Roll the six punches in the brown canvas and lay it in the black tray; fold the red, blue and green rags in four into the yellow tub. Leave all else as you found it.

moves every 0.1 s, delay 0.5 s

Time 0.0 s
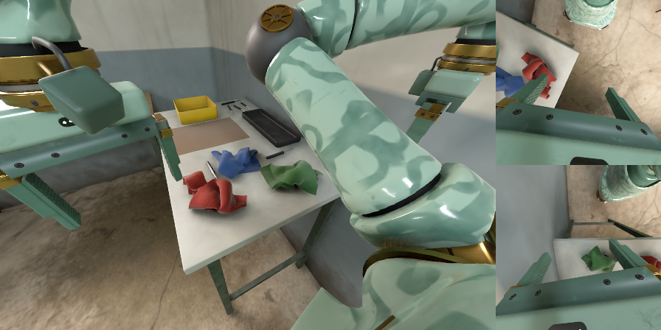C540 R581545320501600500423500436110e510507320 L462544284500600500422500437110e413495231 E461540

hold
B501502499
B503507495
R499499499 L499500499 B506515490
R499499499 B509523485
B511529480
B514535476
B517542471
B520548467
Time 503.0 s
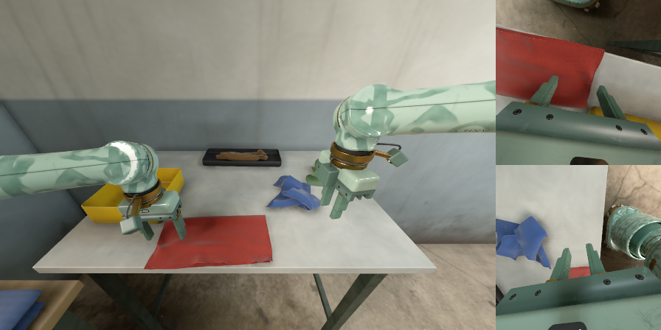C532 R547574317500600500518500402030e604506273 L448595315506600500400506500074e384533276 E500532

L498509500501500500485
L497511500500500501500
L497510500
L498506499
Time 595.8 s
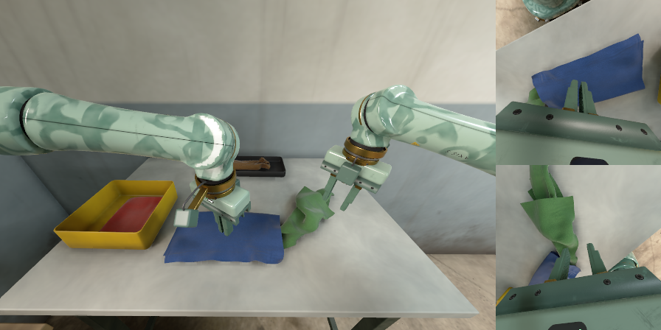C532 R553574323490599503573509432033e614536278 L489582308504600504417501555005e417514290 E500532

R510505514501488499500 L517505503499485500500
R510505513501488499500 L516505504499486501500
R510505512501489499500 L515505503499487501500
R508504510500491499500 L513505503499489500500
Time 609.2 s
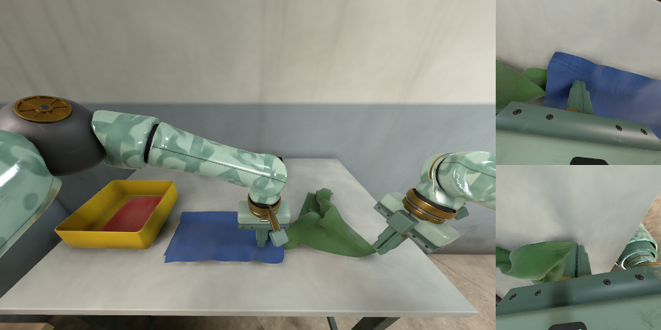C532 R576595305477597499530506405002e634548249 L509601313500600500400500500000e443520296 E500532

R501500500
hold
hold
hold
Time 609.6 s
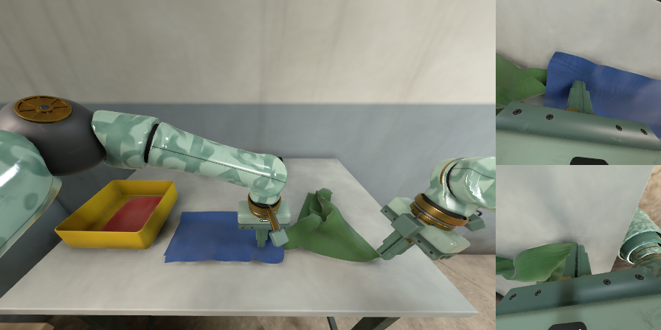C532 R577595302475597499518504402002e635548245 L509601313500600500400500500000e443520296 E500532

hold
R500501502
hold
hold
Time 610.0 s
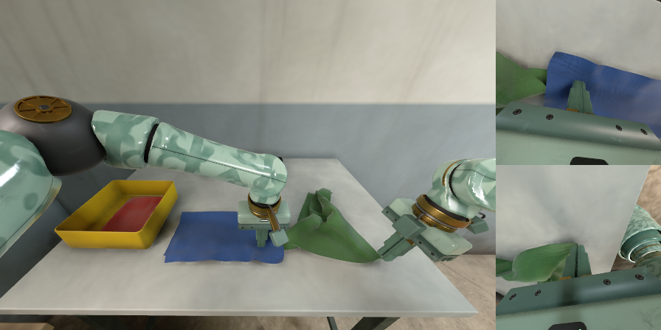C532 R577595302474597500517504401002e635548244 L509601313500600500400500500000e443520296 E500532

R500501501
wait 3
R502500501
R504500500
R505501500
R506501500
R506501500
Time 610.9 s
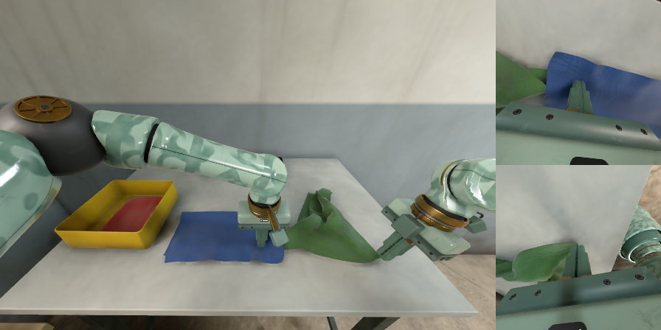C532 R577595302474597500517504401002e635548245 L509601313500600500400500500000e443520296 E500532

R506500500
R506500500
R506501500
R506501500
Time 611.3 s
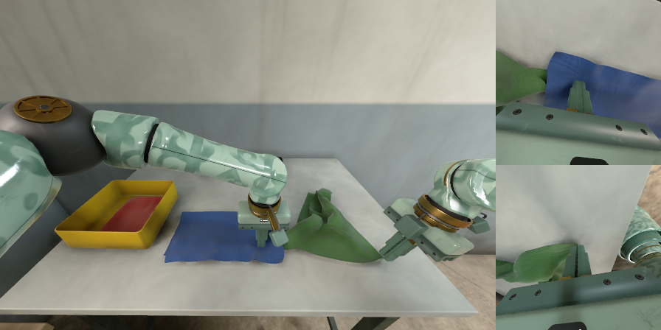C532 R579596302474597500516504401002e635548244 L509601313500600500400500500000e443520296 E500532

R506501500
R506501500
R506501500
R506500500
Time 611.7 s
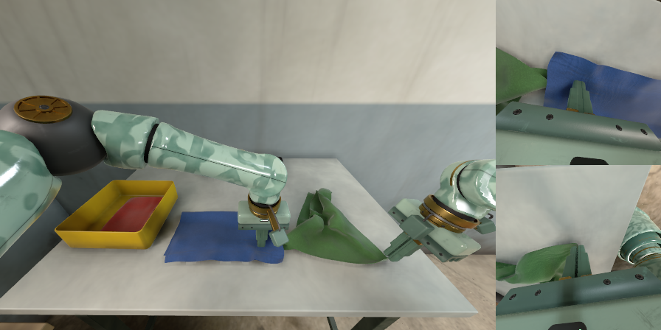C532 R581596302474597500517504401002e636547242 L509601313500600500400500500000e443520296 E500532

R506500500
R506501500
R506501500
R506501500
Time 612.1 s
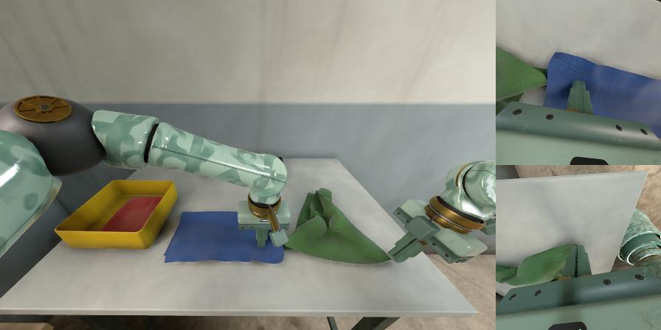C532 R584596302474597500517504401002e636547241 L509601313500600500400500500000e443520296 E500532

R506501500
R506501500
R506500500
R506500500
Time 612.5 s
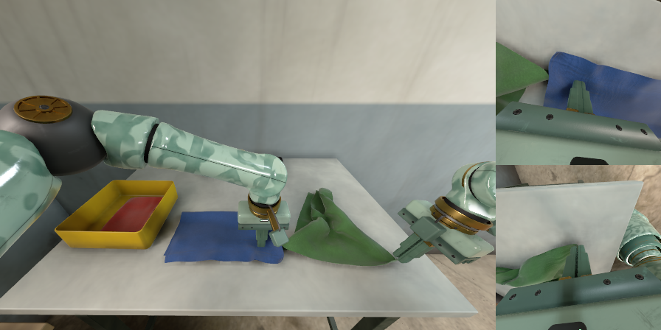C532 R587596301474597500517504401002e636547239 L509601313500600500400500500000e443520296 E500532

R506501500
R505501500
R505501500
R506501500
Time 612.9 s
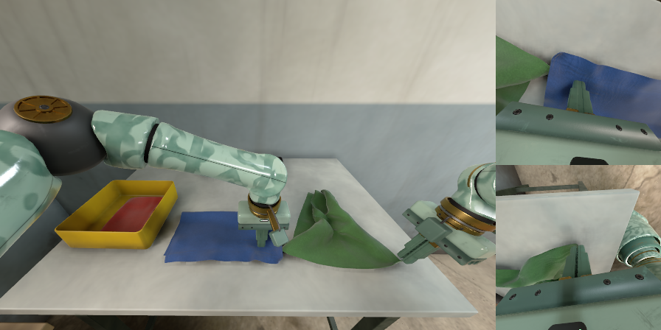C532 R589596301474597500517504401002e637547237 L509601313500600500400500500000e443520296 E500532

R506501500
R506500500
R506500500
R506501500
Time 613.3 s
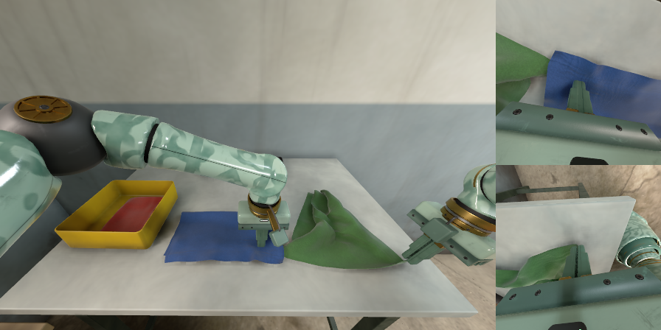C532 R591596301474597500517504401002e637547236 L509601313500600500400500500000e443520296 E500532

R506501500
R506501500
R506501500
R506501500
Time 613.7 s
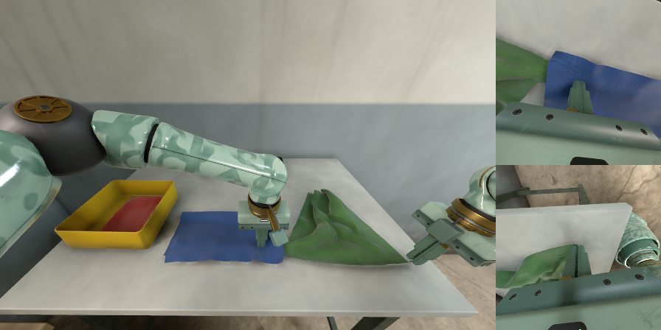C532 R594596300474597500517504401002e637546235 L509601313500600500400500500000e443520296 E500532

R506500500
R506500500
R506501500
R507501500
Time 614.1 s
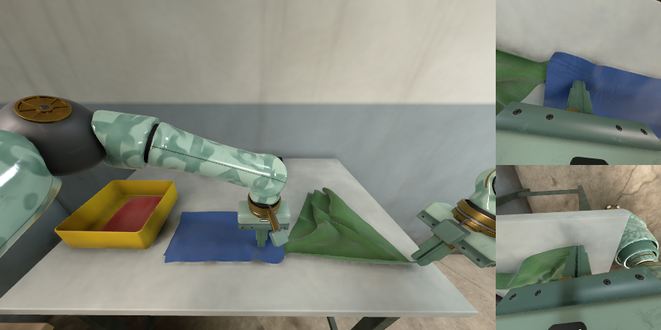C532 R596596300474597500517504401002e638546233 L509601313500600500400500500000e443520296 E500532

R507501500
R507500500
R507500500
R506500500
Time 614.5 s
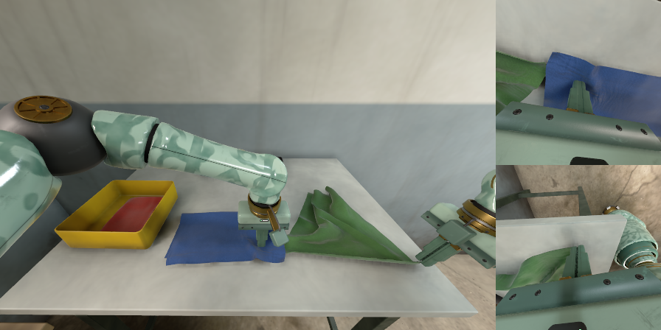C532 R599597300474597500517504401002e638546232 L509601313500600500400500500000e443520296 E500532

hold
hold
hold
hold
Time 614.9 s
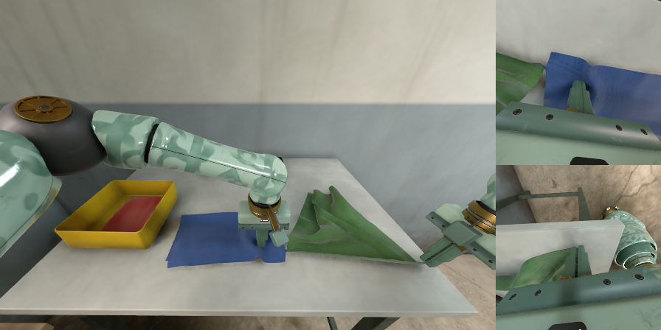C532 R601597299474597500517504401002e638546231 L509601313500600500400500500000e443520296 E500532

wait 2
R504501500
R505501500
R505500500
R504500500
R504500500
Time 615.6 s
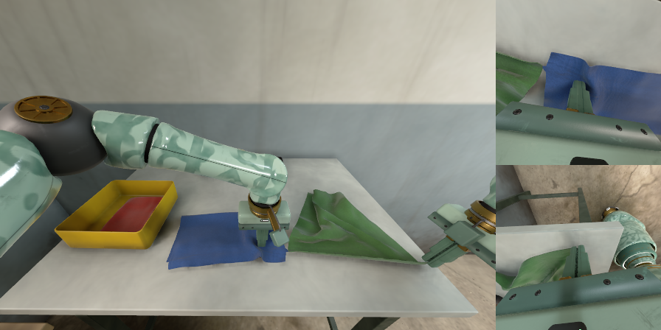C532 R602597299474596500516504401002e638545230 L509601313501600500400501500000e443520296 E500532

R505500500
R505500500
R505500500
R505500500
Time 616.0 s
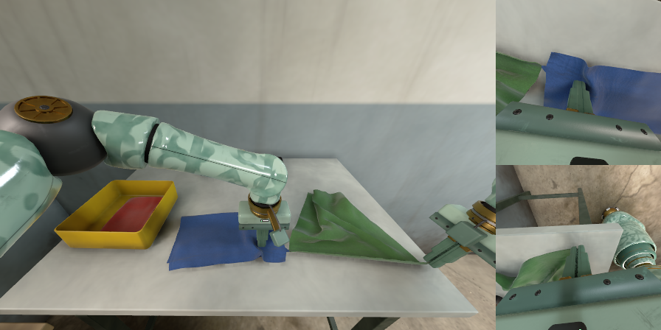C532 R603597299474596500517504401002e638545230 L509601313501600500400501500000e443520296 E500532

R505500500
R505500500
R506500500
R506500500
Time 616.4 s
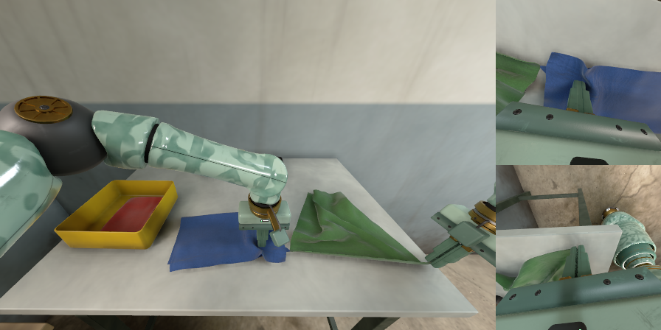C532 R604597299473596500516504401002e638545230 L509601313501600500400501500000e443520296 E500532

R506500500
hold
R506501500
R506501499
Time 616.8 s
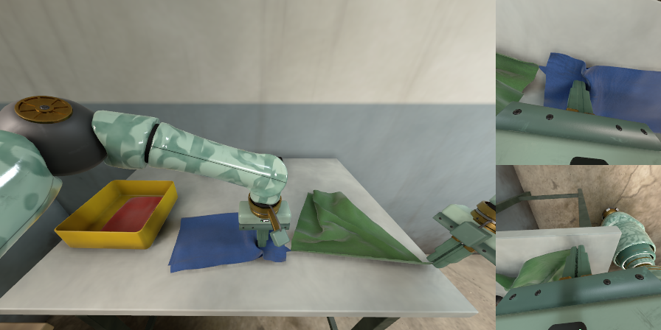C532 R604597299473596500517504401002e638545229 L509601313501600500400501500000e443520296 E500532

R506500499
R506500500
L496509500
hold
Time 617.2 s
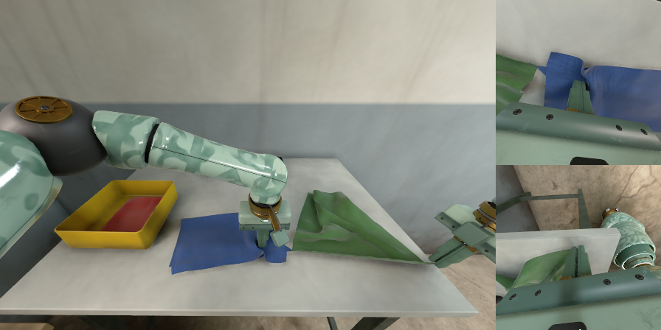C532 R605597299473596500516505401002e638545229 L509601313501600500400501500000e443520296 E500532

hold
L496510500
L496512500
L496514500
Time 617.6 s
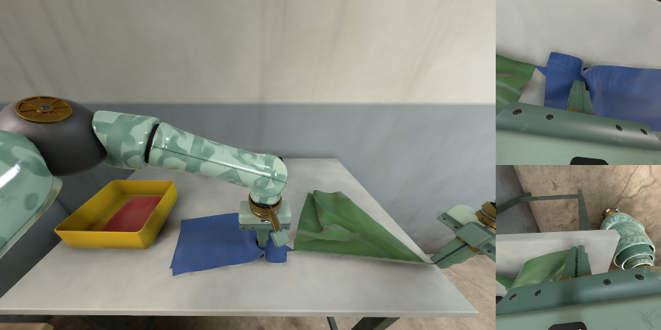C532 R606597299473596500516505401002e638545229 L509601313501600500400501500000e443520296 E500532

R504500500 L496515500
hold
hold
L496516500
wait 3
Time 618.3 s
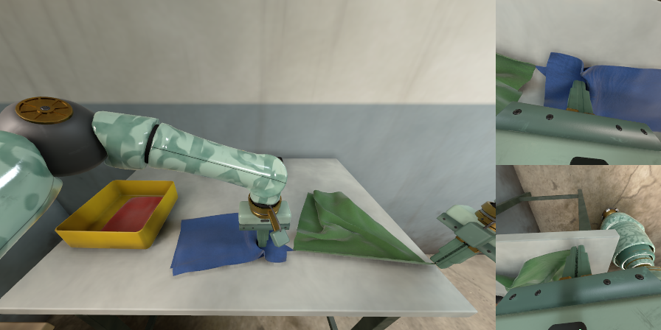C532 R606597299473596500517505401002e638545229 L509601313501600500400501500000e443520296 E500532

hold
R506500500
R507500500
R508501501
R508501501
R508500500
R508500500
R509500500
R506500500
hold
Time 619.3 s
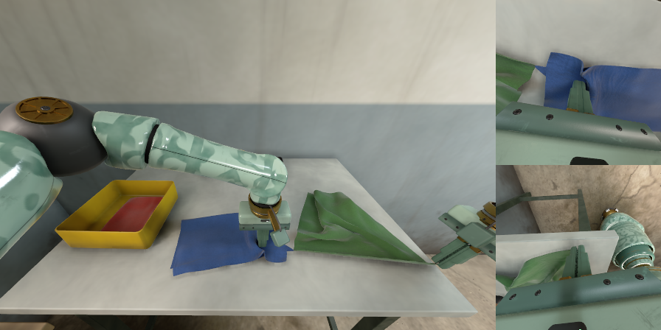C532 R607597299473596500517505401002e638545229 L510601313502600500400502500000e443520296 E500532

hold
hold
hold
hold
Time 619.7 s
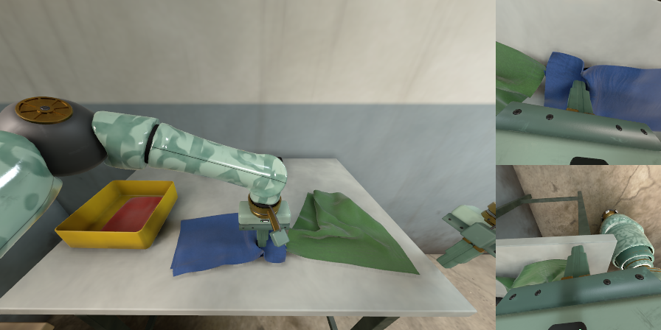C532 R609597299474596500516504401000e638545228 L509601313501600500400501500000e443520296 E500532

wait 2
R497498502500501500506
R492496503500501499510
R486492504499502498500
R481489504499503497510
R476487505499504496500
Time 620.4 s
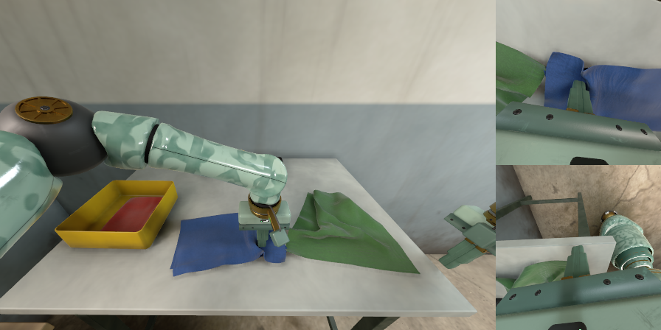C532 R610597298474597500516504401000e638545228 L509601313501600500400501500000e443520296 E500532

R473486506499504495507
R471488507499504496500
R471492507499505496505
R469496506500505496500
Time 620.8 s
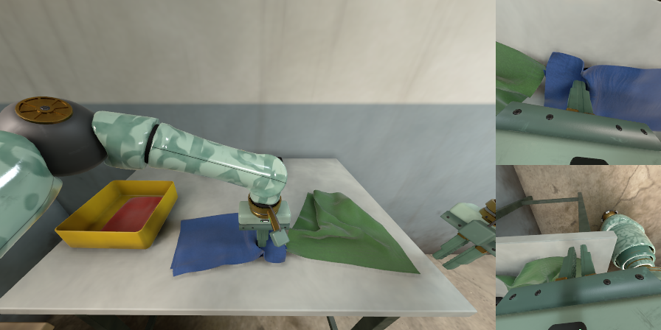C532 R607595299476597500515504401010e638545229 L509601313501600500400501500000e443520296 E500532

R468500506500504496505
R468502507500505496500
R468502507500505496505
R468502507500505496500
